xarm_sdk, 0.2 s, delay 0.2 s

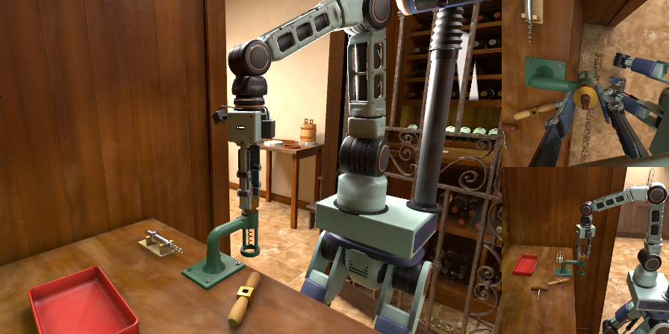R 392 -86 132, 0 0 -100, -91 -42 0, 39. Base. Camera 821 349 338, -69 -69 -23, -71 71 0
arm.set_servo_cartesian([392.3, -86.3, 132.2, 180.0, -0.2, -65.0])
arm.set_gripper_position(240)
base.move(0.0, 0.0, 0.0)

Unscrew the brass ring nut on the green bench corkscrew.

arm.set_servo_cartesian([392.7, -85.9, 132.1, 180.3, -0.4, -59.5])
arm.set_gripper_position(332)
